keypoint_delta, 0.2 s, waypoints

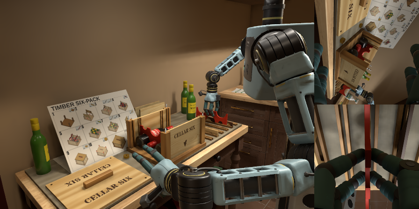R 307 436 1304, -1 100 0, 70 1 71, 0, tips 18 -7 130, 19 9 131, -19 8 130, -19 -7 130. L -24 361 583, -41 32 86, -48 -87 9, 112, tips 19 66 131, 19 -66 131, -19 -66 131, -19 66 131. Base. Camera 533, -1 27 96, 100 3 0

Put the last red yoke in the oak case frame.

R452450462497501497503501503t500523486i500464473m500465474r500534475 L500500500 B500500500
